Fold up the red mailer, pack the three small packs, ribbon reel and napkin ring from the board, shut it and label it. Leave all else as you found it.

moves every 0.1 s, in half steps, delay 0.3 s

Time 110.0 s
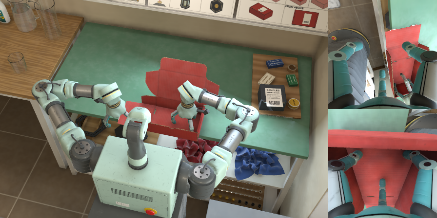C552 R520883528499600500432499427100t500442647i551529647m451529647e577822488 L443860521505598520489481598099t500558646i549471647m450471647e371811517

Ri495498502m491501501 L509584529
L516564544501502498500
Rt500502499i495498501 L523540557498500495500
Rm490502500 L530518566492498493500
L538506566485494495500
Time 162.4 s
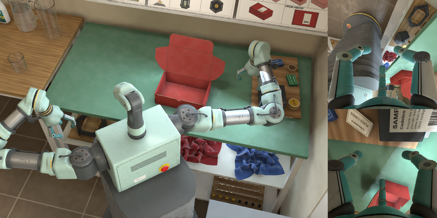C552 R600853572505598520442519421100t500442646i550529647m450529646e605829499 L385846497523597511441504581060t500538647i533481646m467481646e328816443

hold
Re502490494
Re504476489
Re505464485
Re505458485
Re505456480
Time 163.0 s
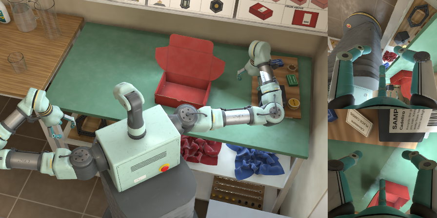C552 R600853571505598520442519421100t500442646i550529647m450529646e605827498 L385846497523597511441504581060t500538647i533481646m467481646e328816443

Re504456482
Re502452484 Le501498498
Re500448483
Re498448487
Re496442486
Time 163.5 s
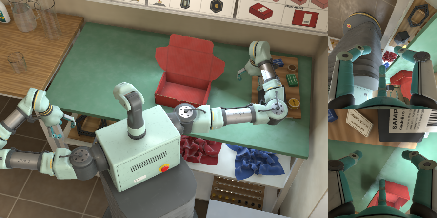C552 R600853571506598520442519421100t500442646i550529647m450529646e606817494 L385846497523597511441504581060t500538647i533481646m467481646e328815443

Re495444490
Re493440491
Re490440492
Re487436493
Re484434497
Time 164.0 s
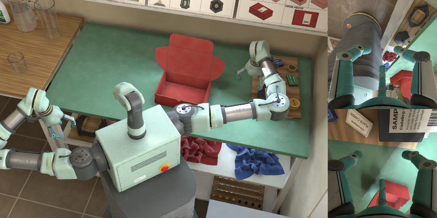C552 R600853571506598520442519421100t500442646i550529647m450529646e605804491 L385846497523597511441505581060t500538647i533481646m467481646e328815443

Re481432500
Re478430503
Re477434507
Re473434510
Re470434513
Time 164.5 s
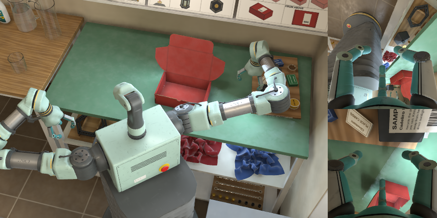C552 R600853571506598520442519421100t500442646i550529647m450529646e602788490 L385846497523597511441504581060t500538647i533481646m467481646e328816443

Re467434516
R511496506496490501500t500507500i495498500m505497500e471448534
R535498527483468500500
R557500548470444500500i496497500m505497500
R572504561470428500500i496497500m505497500
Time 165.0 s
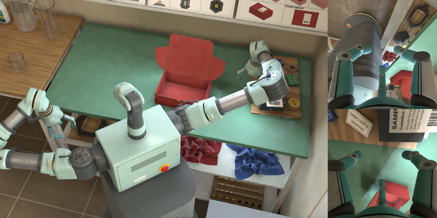C552 R601853572505598519443519420098t500443646i549528647m451528646e595773493 L385846497523597511441504581060t500538647i533481646m467481646e328815443

R579504566479418499500i496497500
R576502562489418500500i499500500m501500500
R562500547496430501500t500508500i491495499m509495499
R549498536498446499500t500502500i499499500m501500500
R542496532499454497500t500508500i490494499m510494499
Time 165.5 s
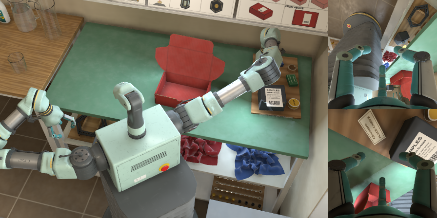C552 R616854585500600502493502400084t500449646i543525647m457525646e593782518 L385846498523597511441505581060t500538647i533481646m467481646e328815443

R541498533499456497500t500499501i503501501m497502501e483556568
R534500525500462500500t500499500e484552558
R521502512500478500500t500497500e490534535
Ri502502500
hold
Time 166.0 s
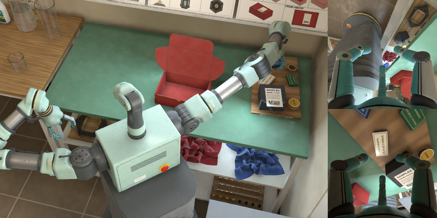C552 R626854593499600500532500405076t500453647i540522647m461523647e590793533 L385846497523597511441504581060t500538647i533481646m467481646e328815442

hold
hold
hold
hold
R497496497
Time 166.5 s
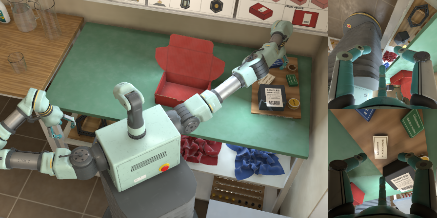C552 R627854594500600500535500406080t500452646i542524647m459524647e589795535 L385846497523597511441504581060t500538647i533481646m467481646e328815442

hold
hold
hold
R495528496
R492560497
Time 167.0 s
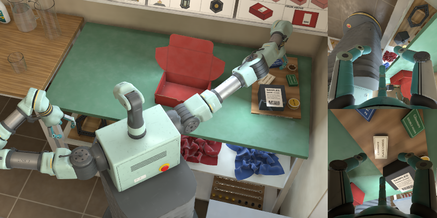C552 R627854594500600500535500406080t500452646i542524647m459524647e589794535 L385846497523597511441504581060t500538647i533481646m467481646e328815442

R488586498
R488586498
R490578499
R492568497
R497558497
R498548495
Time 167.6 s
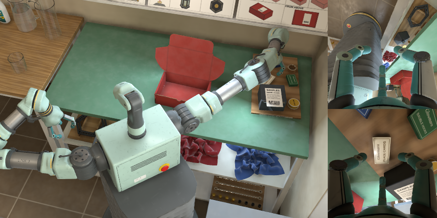C552 R625870594500600499535500406080t500452646i542524647m459524647e592802533 L385846497523597511441504581060t500538647i533481646m467481646e328815443

R499530496
hold
R499500497
Rt500504500i497497500m504498500
Rt500512500i490494500m510494500
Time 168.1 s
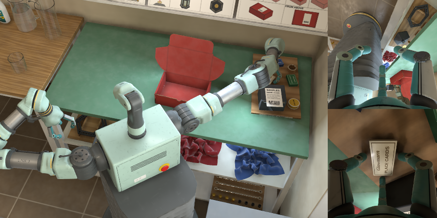C552 R625881594500600500535500406080t500452646i541524647m459524647e593807533 L385846497523597511441504581060t500538647i533481646m467481646e328815442

Rt500512500
Rt500511500i489494500m510494500
Rt500503499i496498499m504497499
Rt500505499i492495498m508495498
Rt500509497i486492496m513492496
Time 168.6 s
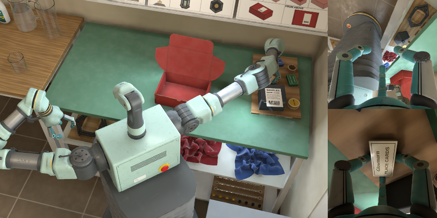C552 R625881594500600500535500406061t500463647i534520647m466520647e593808533 L385846497523597511441504581060t500538647i533481646m467481646e328815443

Rt500511497i486491496m514492496
Rt500512497i486491496
Rt500512497i487490496m508496498
Rm505497499
Ri488489496
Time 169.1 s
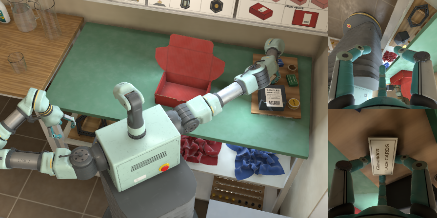C552 R625882594500600500535500406052t500465646i531519646m474515645e593808533 L385846497523597511441504581060t500538647i533481646m467481646e328815443

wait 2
R498496495i488487496
R498488495
R499474497
R499440497i488486495
R499410496
R499390496
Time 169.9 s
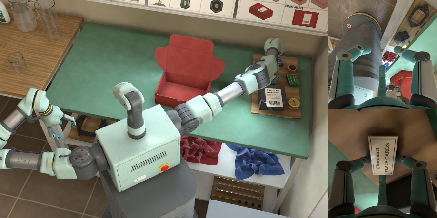C552 R625880594500600500535500406052t500465646i531519646m474515645e593807533 L385846497523597511441504581060t500538647i533481646m467481646e328815443

R498394495i489486496
R497426497
Rm504498499
hold
hold
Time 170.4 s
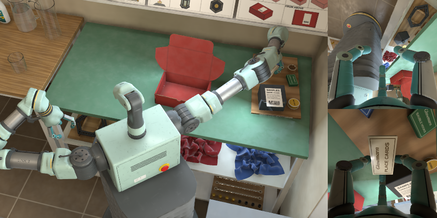C552 R625860594500600500535500406052t500465646i532518646m474515645e591795533 L385846497523597511441504581060t500538647i533481646m467481646e328815442

Ri489486495m502497499
hold
hold
R499494496
hold
Rm501498500
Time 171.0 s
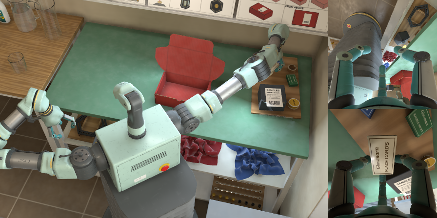C552 R625859594500600500535500406053t500465646i533518646m474515645e591795533 L385846497523597511441504581060t500538647i533481646m467481646e328815442

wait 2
R474492483500512500500
R449490465500524500500e515454444
R432488451502534501500e516438429
R423490441500538500500e511440427
R407488432500546500500e506436424
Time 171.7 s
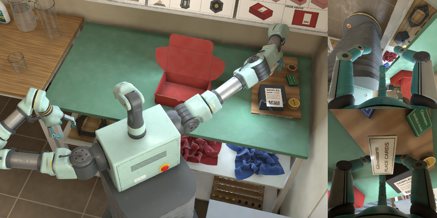C552 R623859593500600499531500405053t500465646i532518646m474515646e592791528 L385846497523597511441505581060t500538647i533481646m467481646e328815442

R390488421500552500500
R377486415499556502500
R370488417499556502500
R363492427499554502500
R358496440499552502500
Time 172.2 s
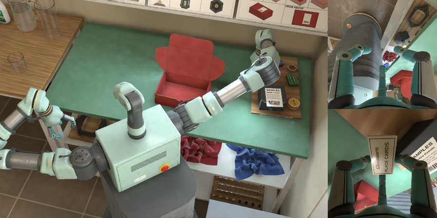C552 R602857578501600500497500400053t500465646i532518646m474515646e593776509 L385846497523597511441505581060t500538647i533481646m467481646e328815443

R352500457499550502500e487482500
R350502473499546502500
R349508490499544502500
R349510502499542502500
R350514517499538502500
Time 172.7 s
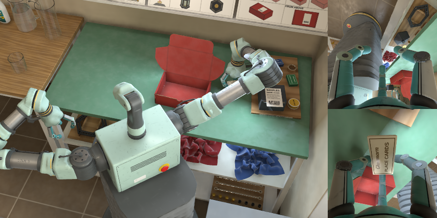C552 R570856564501600501457501410053t500465646i532518646m474515646e590768504 L385846497523597511441504581060t500538647i533481646m467481646e328816443

R357522526499534502500
R377540529499528502500
R409560525501522503500e469556608
R449578514e485564579
R479584505501506503500
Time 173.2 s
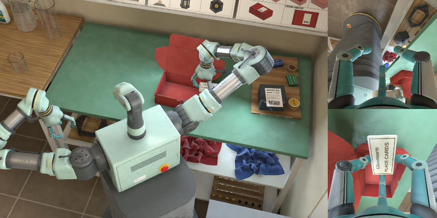C552 R536860567501600500432501427053t500465646i532518646m474515646e583773528 L385846497523597511441504581060t500538647i533481646m467481646e328815443

R498576499
R503560499
R502546501
R500532500
R501518498
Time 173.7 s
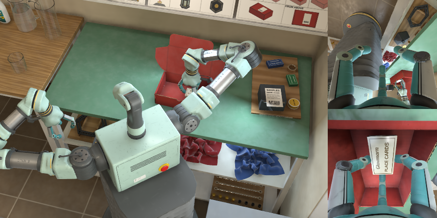C552 R527877570501600500427500432053t500465646i532518646m474515646e581785541 L385846497523597511441504581060t500538647i533481646m467481646e328815443

Rt500508498i492492497m501498499
Rt500502500i498498500m500499500
Rt500499500i501501500m499501500
Rt500498500i503501500m498502500
R501498498t500497500i504501500m497502500
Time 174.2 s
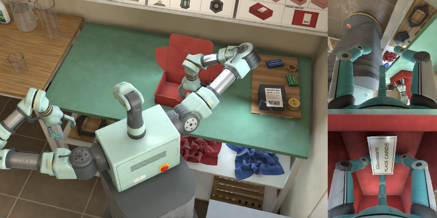C552 R527883570500600500427500432053t500464646i532518646m473515646e581788542 L385846497523597511441504581060t500538647i533481646m467481646e328815443

Rt500495500i505502500m493504500
Rt500491500i508504501m490506501
Rt500493500i509505501m491505501
Rt500497500i508505500
Ri507505500m497502500
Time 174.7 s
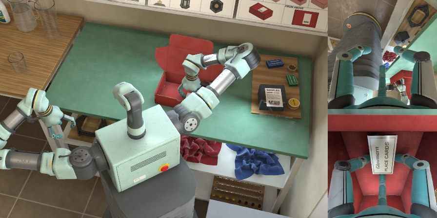C552 R527883570500600500427500432063t500459647i536520646m469518646e581788543 L385846497523597511441505581060t500538647i533481646m467481646e328815443

hold
Ri498499500m497502500
Ri495497500
Ri494496500m497502500
Ri494497500
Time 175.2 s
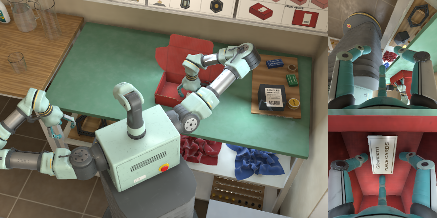C552 R527883570500600500427500432078t500455647i545526647m462522646e581788542 L385846497523597511441504581060t500538647i533481646m467481646e328815443

Ri495497500
R501492498
R501476498
R501454498i499500500m501500500
R501432498i501501500m501499500
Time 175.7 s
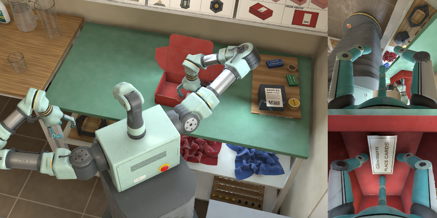C552 R527883570500600500427500432075t500455647i538522647m460523646e581788542 L385846497523597511441504581060t500538647i533481646m467481646e328815443

R501418498i502501500
R501408498
R515410495
R561430483502504494500
R609452472501508490500e536464404
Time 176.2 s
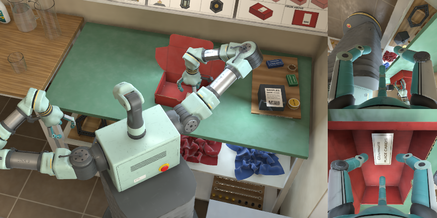C552 R527869570500600500427500432074t500455647i538522647m460523646e581779536 L385846497523597511441504581060t500538647i533481646m467481646e328815443

R638466468502512488500e534462391
R647470473501514490500e522460393
R650472484503516492500
R649474499502516494500
R650478514501516496500
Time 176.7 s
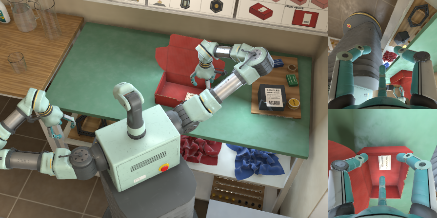C552 R550857565505600502423505437075t500455647i539522647m460523646e588770514 L385846497523597511441504581060t500538647i533481646m467481646e328815443

R648482531501518496500
R642486550501520496500
R632490570501522496500
R620498588503522491500
R606504603506522483500
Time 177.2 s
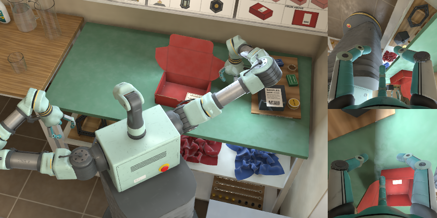C552 R583852570507600502415507448075t500455647i539522647m460523646e590769503 L385846497523597511441504581060t500538647i533481646m467481646e328815443

R591508615510522472500
R580510617514522460500
R570514616519520445500e468536599
R562516608524520432500e463538593
R554516595526516424500e458534589
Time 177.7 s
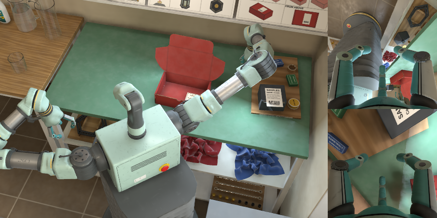C552 R608853593522597504409522465075t500455647i539522647m460523646e588777523 L385846497523597511441504581060t500538647i533481646m467481646e328815443

R549516583530514421500e449534590
R535512563525508435500e458534572
R517508536516502461500e474524544
hold
hold
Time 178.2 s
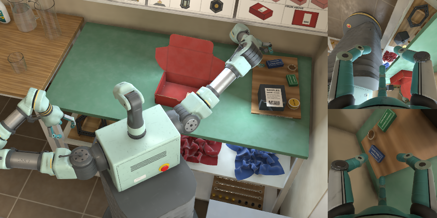C552 R622857615570570513432572484075t500455647i539522647m460523646e578784543 L385846497523597511441504581060t500538647i533481646m467481646e328815443

hold
hold
hold
hold
R498498499
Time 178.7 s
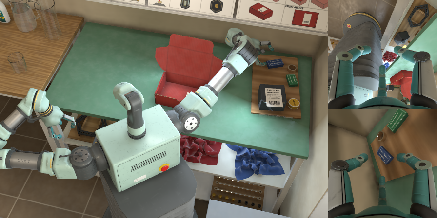C552 R623857616575565516437576486075t500455647i539522647m460523646e578785545 L385846497523597511441504581060t500538647i533481646m467481646e328815442

hold
hold
hold
L499500497
R499506497e497512501 L499508497e501512503
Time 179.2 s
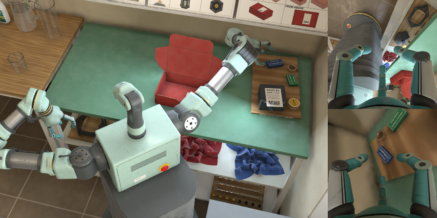C552 R623857617575565516437576486075t500455647i539522647m460523646e577786545 L385846497523597511441504581060t500538647i533481646m467481646e328815443

R499522497e497528501 L499524497e501530503
R499542497e499546504 L499542497e499546502
R501550498e499552504 L501552498e500552500
R501552498e499552504 L501554498e500552500
R499544496e497548503 L499548496e500548500
R499528496e496538499 L499530496e501538504
hold
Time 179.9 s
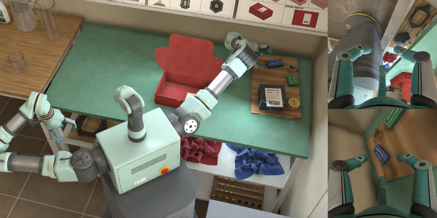C552 R623866617575565516437576486075t500455647i539522647m460523646e578795545 L385854497523597511441504581060t500538647i533481646m467481646e328825442

hold
hold
R499498497
hold
hold
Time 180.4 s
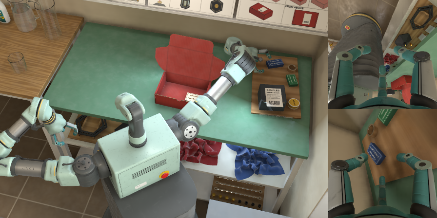C552 R623871617575565516437576486075t500455647i539522647m460523646e577799545 L385859497523597512441504581060t500538647i533481646m467481646e328829443

R529494514503502499500
R559492531503504499500
R577498540
R574506537500504500500
R562516524
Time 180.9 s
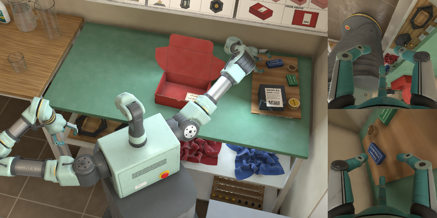C552 R625871619575564516437577487075t500455647i539522647m460523646e577803547 L385860497523597511441504581060t500538647i533481646m467481646e328829443

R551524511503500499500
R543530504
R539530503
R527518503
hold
